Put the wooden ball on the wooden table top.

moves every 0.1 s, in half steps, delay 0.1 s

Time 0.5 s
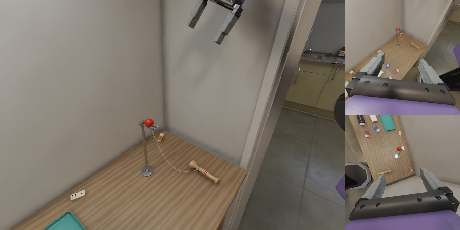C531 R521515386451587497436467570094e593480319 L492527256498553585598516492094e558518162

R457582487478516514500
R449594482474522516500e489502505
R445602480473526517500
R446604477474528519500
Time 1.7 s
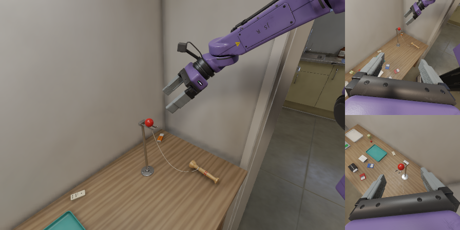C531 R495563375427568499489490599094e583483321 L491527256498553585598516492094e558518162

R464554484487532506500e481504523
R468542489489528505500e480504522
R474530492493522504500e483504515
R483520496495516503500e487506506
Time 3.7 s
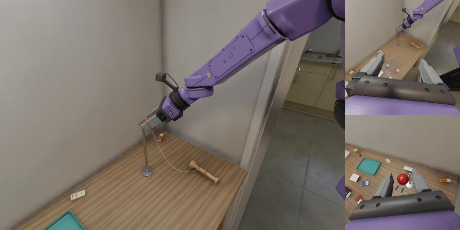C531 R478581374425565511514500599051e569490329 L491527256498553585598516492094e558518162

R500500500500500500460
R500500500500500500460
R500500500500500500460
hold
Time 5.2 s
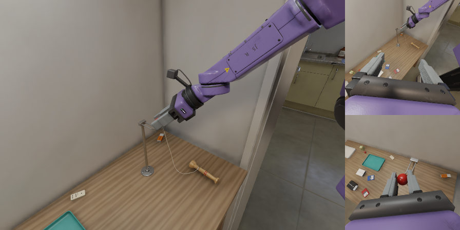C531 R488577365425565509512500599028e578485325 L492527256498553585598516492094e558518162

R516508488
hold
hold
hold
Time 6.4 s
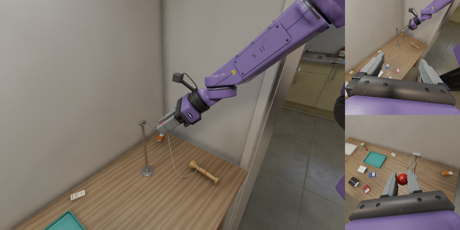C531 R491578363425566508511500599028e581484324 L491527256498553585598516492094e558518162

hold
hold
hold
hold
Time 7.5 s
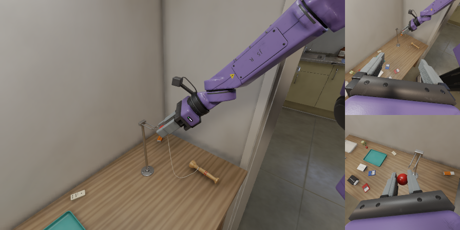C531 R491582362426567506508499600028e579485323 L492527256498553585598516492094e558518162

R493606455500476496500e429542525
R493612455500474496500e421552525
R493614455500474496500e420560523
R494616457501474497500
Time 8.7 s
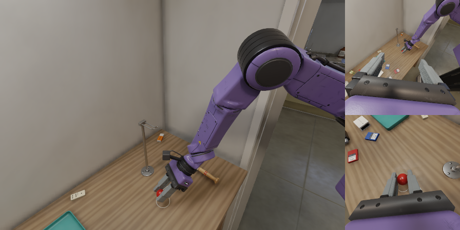C531 R487638344434571474464500593028e545520335 L491527256498553585598516492094e558518162

R502520499
R502508499500498500500
hold
hold
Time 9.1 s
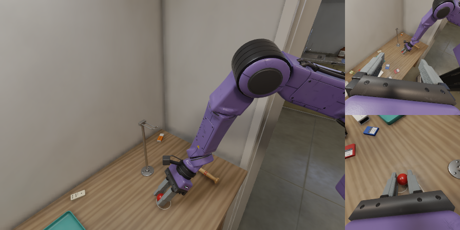C531 R487642344435571473462500592028e543525336 L491527256498553585598516492094e558518162

hold
R500502500
R500506500
R500510500
R498512501
R500512500
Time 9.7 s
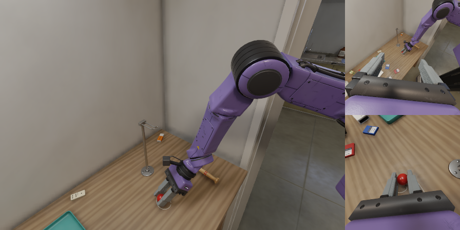C531 R487643344435571473461500592028e543525336 L491527256498553585598516492094e558518162

R500510500
R500500500
R500500500
R500500500
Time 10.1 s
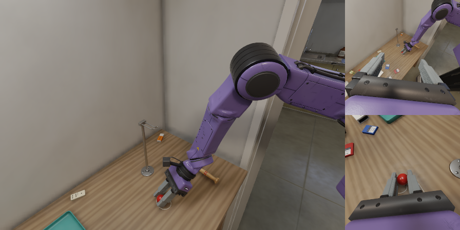C531 R487644344435570473462500592028e542526337 L492527256498553585598516492094e558518162

hold
hold
hold
R501500502500500500510
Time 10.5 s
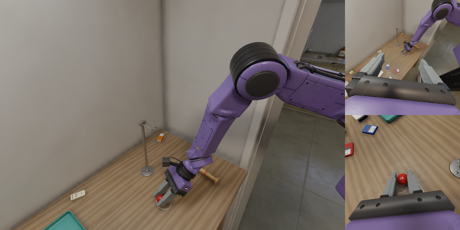C531 R487644344435571473462500592028e542526337 L491527256498553585598516492094e558518162

hold
hold
hold
hold
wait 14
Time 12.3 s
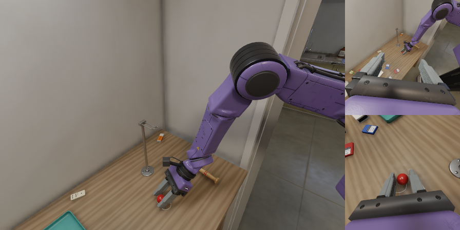C531 R487644344435571473462500592038e542526337 L491527256498553585598516492094e558518162

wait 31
R502498499500500500514
R508488502
R519474507500500500531
R530446514
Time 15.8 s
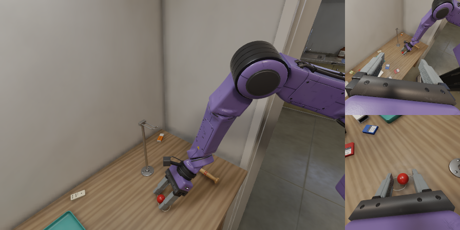C531 R488643344435571473462500592066e542525337 L491527256498553585598516492094e558518162

R542422519500500500517e532426499
R545404519e543412494
R543402516500500500507e550412493
R531418512e546428495
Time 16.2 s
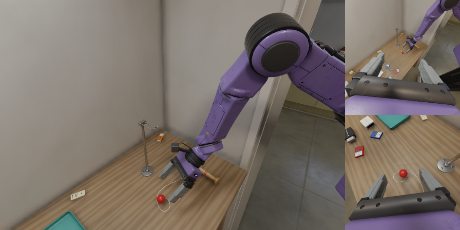C531 R495629347435571473462500592094e548514337 L491527256498553585598516492094e558518162

R520440509e535450495
R508468505
R502486503
hold
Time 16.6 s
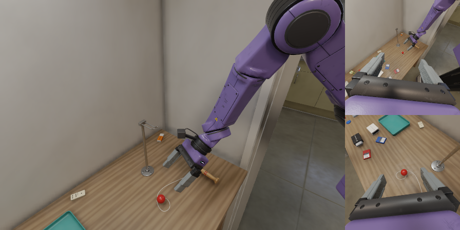C531 R499619348435571473462500592094e554503336 L492527256498553585598516492094e558518162

hold
hold
hold
hold
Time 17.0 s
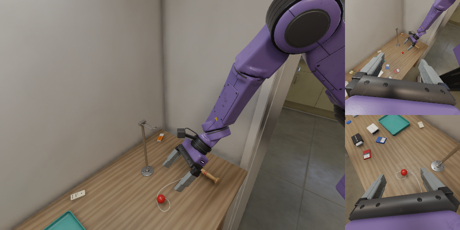C531 R499619349435571473462500592094e554503336 L491527256498553585598516492094e558518162

hold
hold
hold
hold
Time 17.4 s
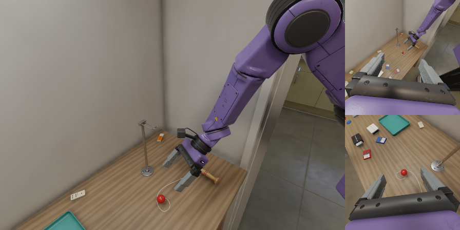C531 R499619349435571473462500592094e554503336 L491527256498553585598516492094e558518162

done
